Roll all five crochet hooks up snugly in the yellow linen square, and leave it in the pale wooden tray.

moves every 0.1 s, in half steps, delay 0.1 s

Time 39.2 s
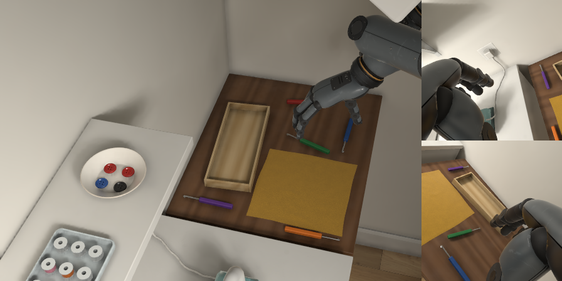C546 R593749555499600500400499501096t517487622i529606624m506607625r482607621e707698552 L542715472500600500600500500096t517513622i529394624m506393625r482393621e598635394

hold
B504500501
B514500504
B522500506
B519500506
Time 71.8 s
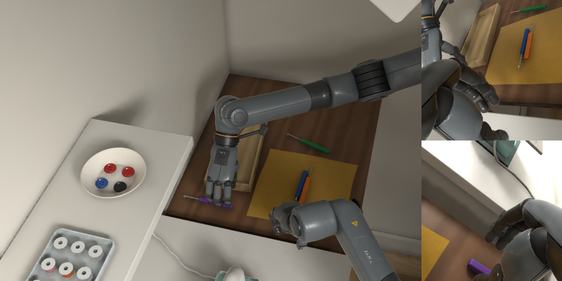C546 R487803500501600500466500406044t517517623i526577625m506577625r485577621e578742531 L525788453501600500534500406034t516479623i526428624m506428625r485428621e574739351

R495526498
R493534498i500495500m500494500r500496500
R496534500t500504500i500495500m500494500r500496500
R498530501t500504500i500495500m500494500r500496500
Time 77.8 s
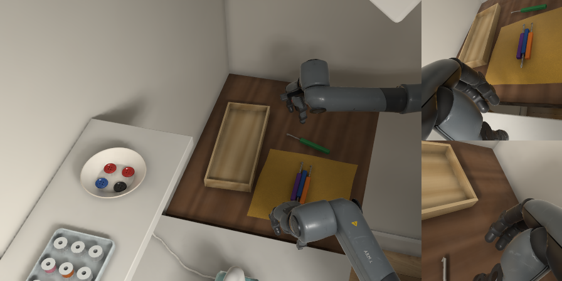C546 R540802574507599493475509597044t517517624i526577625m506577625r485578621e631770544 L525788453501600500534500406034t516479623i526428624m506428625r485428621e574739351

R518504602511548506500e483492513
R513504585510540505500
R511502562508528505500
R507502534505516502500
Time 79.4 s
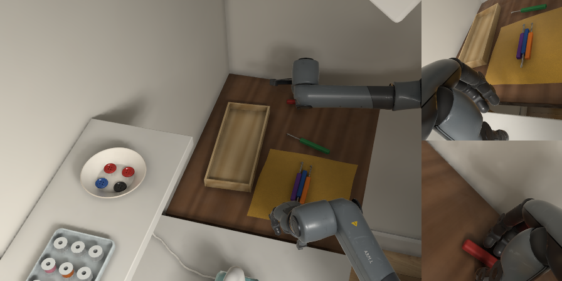C546 R543813597500600500514500599026t517525624i525568625m506567625r486568621e627768546 L525788453501600500534500406034t516479623i526428624m506428625r485428621e574739351

Rt500504500i500495500m500494500r500495500
Rt500505500i500495500m500494500r500495500
Rt500505500i500495500m500495500r500495500
Rt500506500i500495500r500495500
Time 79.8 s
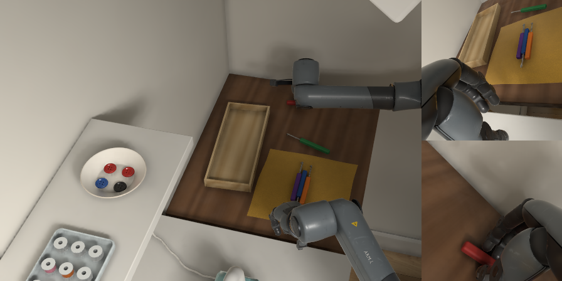C546 R543813597500600500514500599016t517528624i525562625m506559625r486562621e627768546 L525788453501600500534500406034t516479623i526428624m506428625r485428621e574739351

Rt500507500i500495500r500496500
Rt500505499
R501504502t501506498i500498499m500497499r501494500
Rt501511496i500496498m500495498
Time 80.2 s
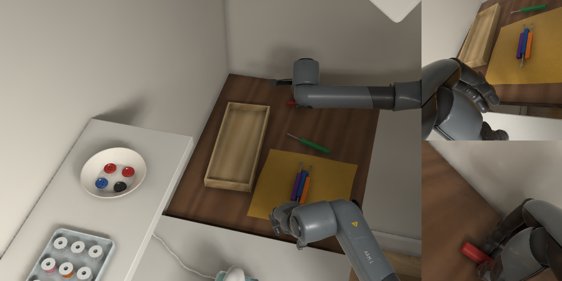C546 R543813597500600500514500599010t517531624i524558625m506558625r486557621e627768546 L525788453501600500534500406034t516479623i526428624m506428625r485428621e574739351

Rt502515495i500495497m500495497r500497499
Rt501514496i500494498m500496498r500497499
R500498500t501514496i499493498m500496498
R500472496r500498499
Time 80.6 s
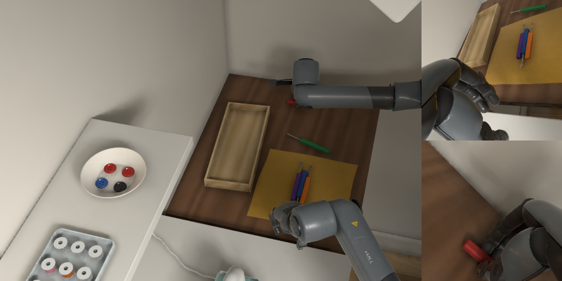C546 R543813597500600500514500599008t517532623i524558624m506556624r487554621e627768546 L525788453501600500534500406034t516479623i526428624m506428625r485428621e574739351

R499444485500494500500m500495498
R495448448500474500500e525502503
R493468409499456498500e543508494
R491482386499446498500e547512488
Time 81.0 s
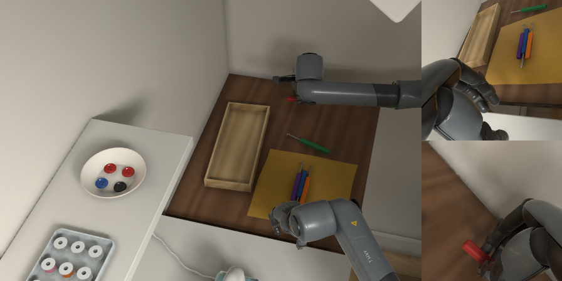C546 R542805590500600500501500600008t517533623i524558624m506556624r487554621e629769546 L525788453501600500534500406034t516479623i526428624m506428625r485428621e574739351

R488486378500442500500e544510487
R489490376498442501500e540506491
R489492376498442501500
R489494376498440501500
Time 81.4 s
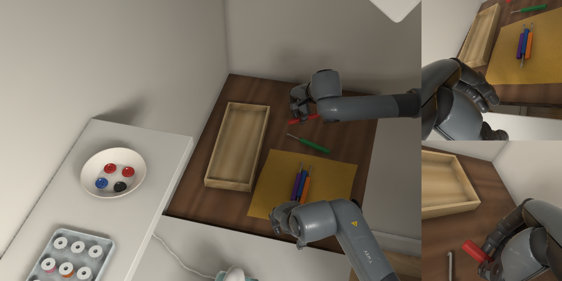C546 R540802564500600501460500592007t517533623i524558624m506556624r487554621e638771544 L525788453501600500534500406034t516479623i526428624m506428625r485428621e574739351

R490498378497440499500
R490502378497442499500e510498503
R489504376498442501500e502498506
R489506376498442501500e493498505
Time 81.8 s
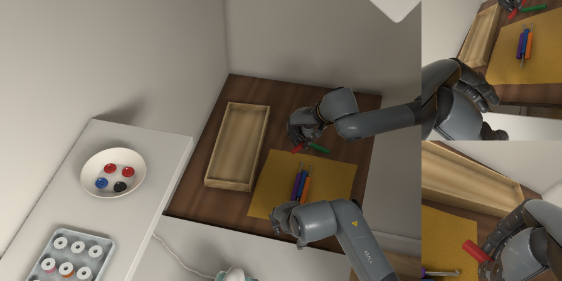C546 R538801537501600501425500566007t517533623i524558624m506556624r487554621e642771543 L525788453501600500534500406034t516479623i526428624m506428625r485428621e574739351

R490508380498442501500
R492512394498448501500
R491518414498458501500
R493530449498476501500
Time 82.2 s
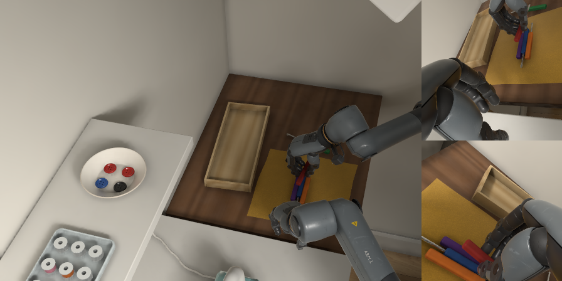C546 R536803513500600501405500532007t517533623i524558624m506556624r487554621e640771544 L525788453501600500534500406034t516479623i526428624m506428625r485428621e574739351

R499540481497490499500
R500528496
R500510500
hold
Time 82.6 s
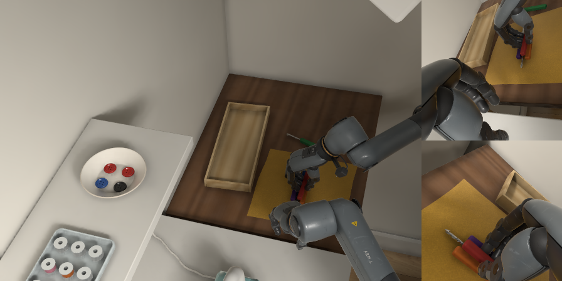C546 R535810509501600500403501524007t517533623i524558624m506556624r487554621e640771543 L525788453501600500534500406034t516479623i526428624m506428625r485428621e574739351

hold
Rt500507498i500496498m500498499r500499500
R501502502t500501500i500499500m500499500r500499500
Rt500499500i500501500m500501500r500501500
R500500500t500499500i500502500m500502500r500502500
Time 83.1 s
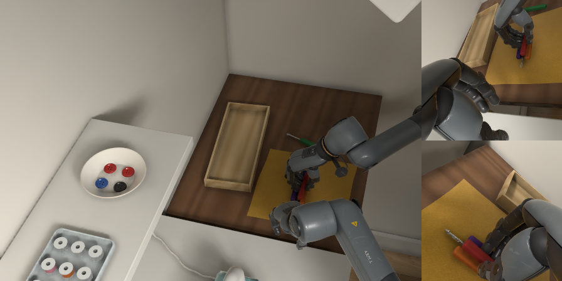C546 R535810509501600500403501524009t517532624i524558624m506556625r487554621e640771543 L525788453501600500534500406034t516479623i526428624m506428625r485428621e574739351

R500496500t500498500i500502500m500503500r500503500
R500492500500502500500t500498500i500503500m500503500r500503500
R504478509500510500500t500492500i501509500m500510500r499509499
R509464522500522500500t500488500i501514500m500515500r499514500
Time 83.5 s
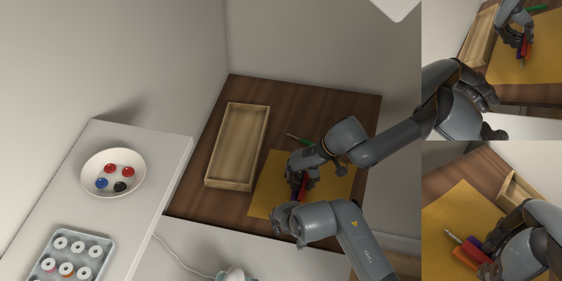C546 R535809509501600500403501525014t517529624i525560625m506559625r487557621e640771543 L525788453501600500534500406034t516479623i526428624m506428625r485428621e574739351

R515468539500540500500i501513500m500514500e508506486
R521480556502556499500m500509500r499512500e511510479
R524488564502564499500e510512470
R524490564502566499500e505512468
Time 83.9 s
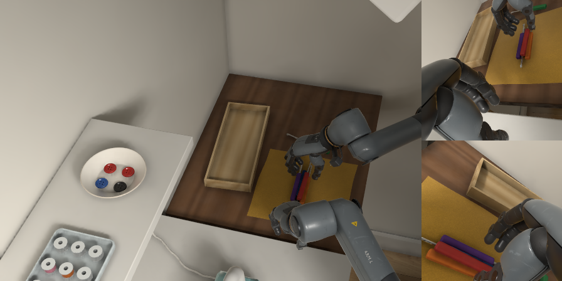C546 R538803517500600499414501551040t517518624i526575625m506575625r485572621e642772540 L525788453501600500534500406034t516479623i526428624m506428625r485428621e574739351

R524494564502566499500
R524496564502564499500
R525500565502564499500
R525504565502564499500
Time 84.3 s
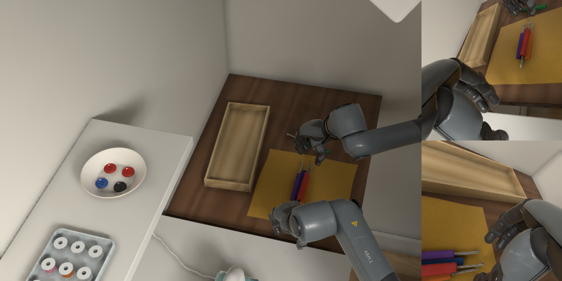C546 R544801531500600499448501585042t517517624i526576625m506576625r485576621e642775533 L525788453501600500534500406034t516479623i526428624m506428625r485428621e574739351

R524504564502564499500
R523506560502562499500e475504480
R519506550501552497500e476502488
R514504537501538497500
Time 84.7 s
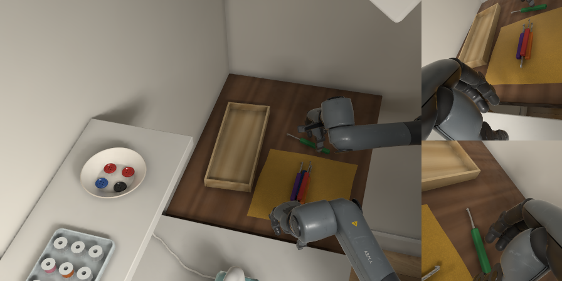C546 R549802544500600499492501600042t517517624i526576625m506576625r485576621e639776527 L525788453501600500534500406034t516479623i526428624m506428625r485428621e574739351

R508502521502522499500
hold
hold
hold
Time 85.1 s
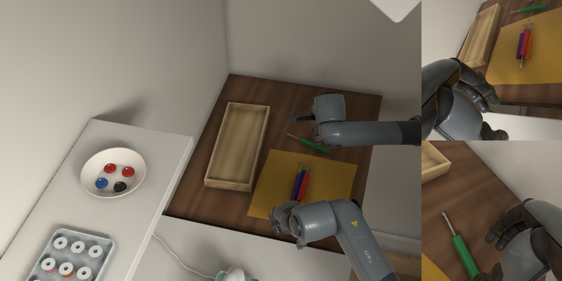C546 R551803549500600500511500599042t517517624i526576625m506576625r485576621e636776525 L525788453501600500534500406034t516479623i526428624m506428625r485428621e574739351

R498518501
R499534503
R499536503
R500532500
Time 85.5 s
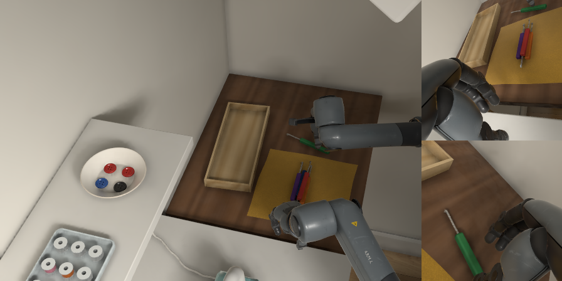C546 R551807550500600500511500599042t517517624i526576625m506576625r485576621e637776525 L525788453501600500534500406034t516479623i526428624m506428625r485428621e574739351

R500530500
R502526499
R502516499
hold
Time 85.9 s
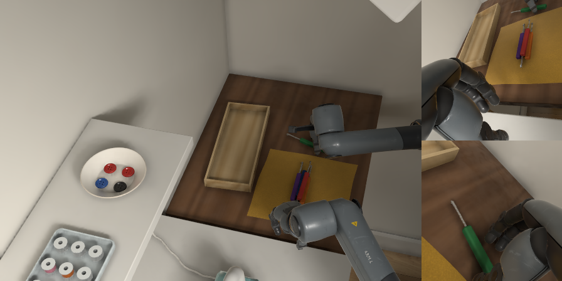C546 R551813550500600500511500599042t517517624i526576625m506576625r485576621e638777524 L525788453501600500534500406034t516479623i526428624m506428625r485428621e574739351

hold
Rt500507500i500495500m500495500r500496500
hold
Rm500495500r500496500
